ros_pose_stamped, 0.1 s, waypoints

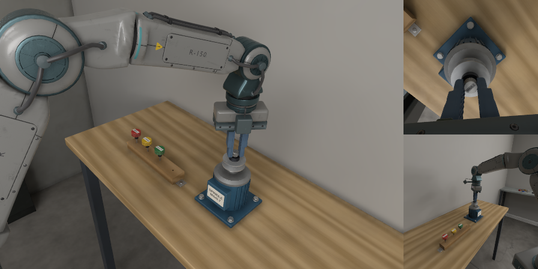R 286 -499 1029, 1 -2 -100, -5 -100 2, 16. Base. Camera -243 -315 1437, 82 -16 -55, -15 -99 5
pose: {position: {x: 0.2857, y: -0.4993, z: 1.0293}, orientation: {x: 1.000, y: -0.025, z: 0.003, w: 0.008}}
gripper: {position: 0.0161}
base: {forward: 0.0000, left: 0.0000, turn_left: 0.000}

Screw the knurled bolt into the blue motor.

pose: {position: {x: 0.2862, y: -0.4994, z: 1.0286}, orientation: {x: 0.922, y: -0.388, z: 0.007, w: 0.009}}
gripper: {position: 0.0000}
